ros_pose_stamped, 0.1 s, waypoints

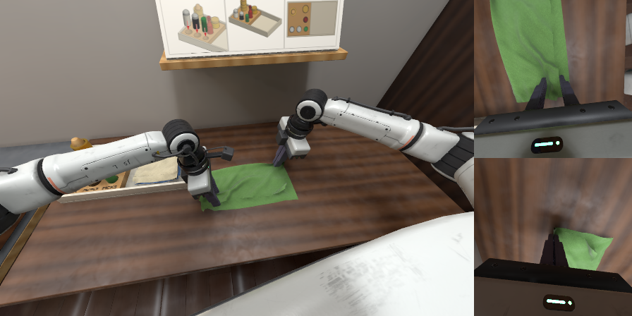R 477 -294 823, 16 8 -98, -98 17 -14, 2. L 418 -46 816, -3 -17 -98, -99 17 0, 34. Base. Head -19 49. Camera 144 -25 1305, 62 -21 -75, -32 -95 0
right_pose: {position: {x: 0.4768, y: -0.2943, z: 0.8232}, orientation: {x: -0.644, y: 0.760, z: -0.020, w: 0.087}}
right_gripper: {position: 0.0019}
left_pose: {position: {x: 0.4182, y: -0.0461, z: 0.8162}, orientation: {x: 0.644, y: -0.760, z: 0.056, w: 0.069}}
left_gripper: {position: 0.0337}
base: {forward: 0.0000, left: 0.0000, turn_left: 0.000}
head: {pan: -0.329, tilt: 0.850}

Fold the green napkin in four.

right_pose: {position: {x: 0.4767, y: -0.2943, z: 0.8237}, orientation: {x: -0.644, y: 0.760, z: -0.020, w: 0.087}}
right_gripper: {position: 0.0012}
left_pose: {position: {x: 0.4153, y: -0.0453, z: 0.8163}, orientation: {x: 0.642, y: -0.762, z: 0.057, w: 0.064}}
head: {pan: -0.327, tilt: 0.850}
